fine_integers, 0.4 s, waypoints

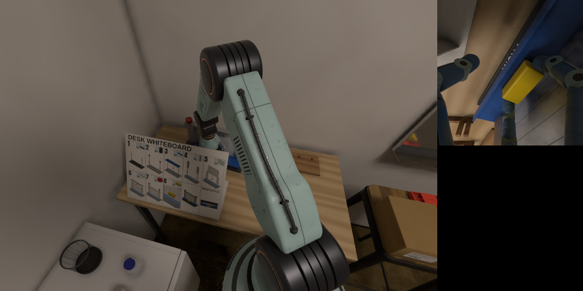R 483 -196 83, 3 -9 -100, 49 -87 9, 71, tips 0 -50 146, 36 19 149, -35 18 148. Base. Camera 28 158 805, 50 -44 -75, -66 -75 0
48338,-19648,8297,29461,7773,29,7090,0,-4990,14648,3610,1931,14854,-3525,1787,14790,0,0,0

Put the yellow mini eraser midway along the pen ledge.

48351,-19674,7166,29427,7773,-29,5643,0,-5051,14655,2536,1725,14734,-2462,1597,14625,2,6,0
